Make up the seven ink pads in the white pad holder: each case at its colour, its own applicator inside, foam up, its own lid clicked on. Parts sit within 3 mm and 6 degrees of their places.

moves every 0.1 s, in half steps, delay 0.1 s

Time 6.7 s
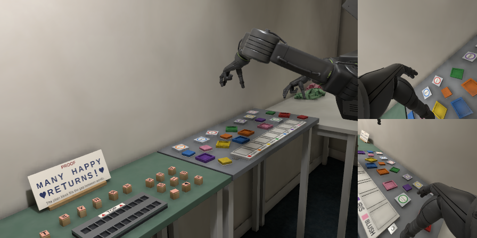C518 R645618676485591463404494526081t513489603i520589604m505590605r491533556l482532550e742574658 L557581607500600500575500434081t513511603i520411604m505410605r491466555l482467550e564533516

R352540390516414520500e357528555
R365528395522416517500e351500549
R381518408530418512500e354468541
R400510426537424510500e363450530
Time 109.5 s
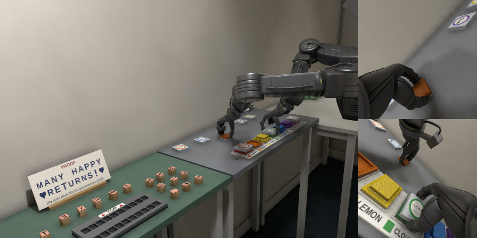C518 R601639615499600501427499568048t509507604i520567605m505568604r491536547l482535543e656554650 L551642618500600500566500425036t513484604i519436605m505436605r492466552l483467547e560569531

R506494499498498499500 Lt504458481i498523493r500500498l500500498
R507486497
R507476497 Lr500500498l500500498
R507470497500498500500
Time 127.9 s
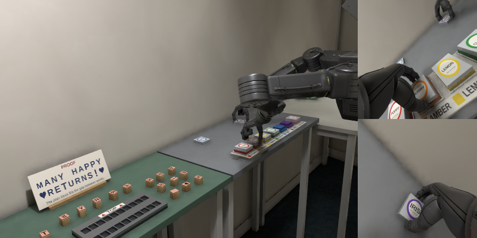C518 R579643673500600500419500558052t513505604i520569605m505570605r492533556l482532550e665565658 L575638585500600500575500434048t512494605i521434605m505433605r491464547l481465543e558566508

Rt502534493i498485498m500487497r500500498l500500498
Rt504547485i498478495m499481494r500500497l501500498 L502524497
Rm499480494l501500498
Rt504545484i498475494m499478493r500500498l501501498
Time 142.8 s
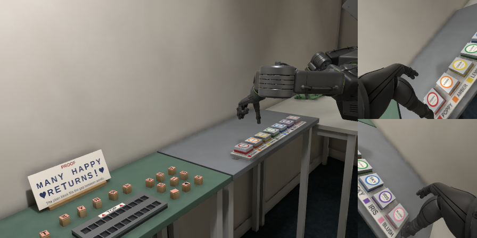C518 R645609656500600500413500550080t512493604i520585606m505585605r492533556l482533550e740558660 L568609571500600500559500419081t512508604i520414605m505414605r492466555l482468550e567554478

done
